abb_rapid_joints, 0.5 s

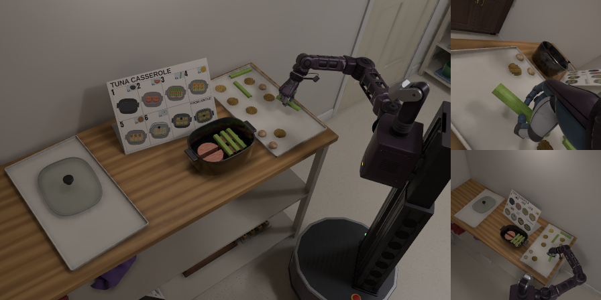R joints 83 67 -77 94 112 -69 -45, 485 -254 52, 0 -1 -100, 38 93 -1, 9, tips 15 22 92, 16 51 93, 5 37 55, -8 34 49, -18 33 44. Torso joints 566. Base. Camera 325 1287 1398, 18 -65 -74, -94 -33 6
MoveAbsJ [82.8,67.1,-77.4,94.1,112.5,-69.0,-44.7], vmax, fine, tool0;
g_MoveTo 9.0;
Set_thumb [14.8,22.3,91.6];
Set_index [16.3,51.1,92.7];
Set_middle [5.5,36.6,54.6];
Set_ring [-8.3,33.7,49.5];
Set_little [-17.7,32.9,44.4];
Set_torso [566.0];
Set_base [0.0,0.0,0.0];

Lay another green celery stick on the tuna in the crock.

MoveAbsJ [97.5,53.7,-83.2,83.1,97.2,-71.9,-7.8], vmax, fine, tool0;
g_MoveTo 0.0;
Set_thumb [14.8,27.7,88.4];
Set_index [17.2,40.7,87.3];
Set_middle [5.5,37.7,52.9];
Set_ring [-8.3,34.8,48.1];
Set_little [-18.0,35.0,42.8];
Set_torso [565.2];
Set_base [0.1,0.1,0.0];
